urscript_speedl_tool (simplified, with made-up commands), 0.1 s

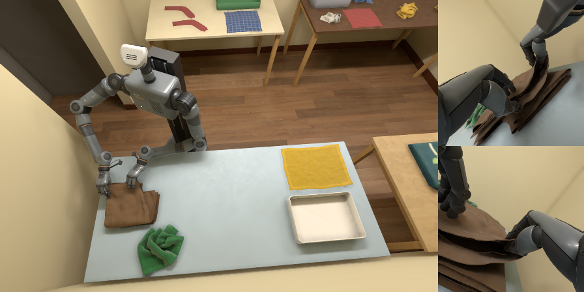R -677 1259 342, 7 76 -64, 7 -64 -76, 0, tips 17 37 125, 24 52 126, 6 51 126, -13 47 121. L -548 1270 402, -21 76 -62, 25 65 72, 23, tips 17 -27 124, 25 -66 125, 6 -66 125, -14 -67 121. Base. Camera 1329, 0 88 47, 100 0 0

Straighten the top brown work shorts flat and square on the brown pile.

right: speedl(in_tool([0.000, 0.000, 0.000, 0.00, 0.00, 0.00]), a=5)
right: rq_move(255)
right: set_thumb([0.000, 0.000, 0.000])
right: set_index([0.000, 0.000, 0.000])
right: set_middle([0.000, 0.000, 0.000])
right: set_ring([0.000, 0.000, 0.000])
left: speedl(in_tool([0.010, 0.032, -0.041, 0.00, 0.00, 0.00]), a=5)
left: rq_move(174)
left: set_thumb([0.002, 0.039, 0.001])
left: set_index([0.011, -0.047, 0.000])
left: set_middle([0.000, -0.037, 0.000])
left: set_ring([-0.001, -0.038, 0.000])
set_base([0.000, 0.000, 0.00])
